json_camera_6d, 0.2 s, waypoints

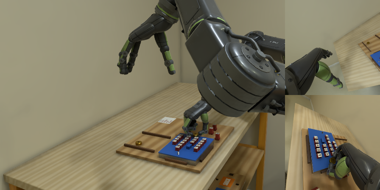R 199 157 1148, -3 98 17, -94 3 -34, 11, tips 18 28 107, 17 65 108, 6 43 74, -10 40 66, -21 39 59. L 16 -64 756, 5 96 27, 91 6 -40, 96, tips 15 12 123, 21 -106 124, 4 -106 125, -13 -107 122, -28 -104 102. Base. Camera 515, -5 -96 -27
{"right": {"position": [0.199, 0.157, 1.148], "rotation": [0.336, 0.170, -0.927, -0.942, 0.033, -0.335], "gripper": 0.011, "thumb": [0.018, 0.028, 0.107], "index": [0.017, 0.065, 0.108], "middle": [0.006, 0.043, 0.074], "ring": [-0.010, 0.040, 0.066], "little": [-0.021, 0.039, 0.059]}, "left": {"position": [0.016, -0.064, 0.756], "rotation": [0.407, -0.270, 0.873, 0.912, 0.065, -0.405], "gripper": 0.096, "thumb": [0.015, 0.012, 0.123], "index": [0.021, -0.106, 0.124], "middle": [0.004, -0.106, 0.125], "ring": [-0.013, -0.107, 0.122], "little": [-0.028, -0.104, 0.102]}, "base": [0.000, 0.000, 0.000]}

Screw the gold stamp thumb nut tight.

{"right": {"position": [0.198, 0.157, 1.148], "rotation": [0.116, 0.172, -0.978, -0.993, -0.004, -0.118], "gripper": 0.000, "thumb": [0.018, 0.038, 0.103], "index": [0.020, 0.054, 0.103], "middle": [0.006, 0.043, 0.071], "ring": [-0.010, 0.040, 0.063], "little": [-0.021, 0.039, 0.056]}, "left": {"position": [0.016, -0.065, 0.755], "rotation": [0.407, -0.271, 0.872, 0.912, 0.065, -0.405], "gripper": 0.096, "thumb": [0.015, 0.012, 0.123], "index": [0.021, -0.106, 0.124], "middle": [0.004, -0.106, 0.125], "ring": [-0.013, -0.107, 0.122], "little": [-0.028, -0.104, 0.102]}, "base": [0.000, 0.000, 0.000]}
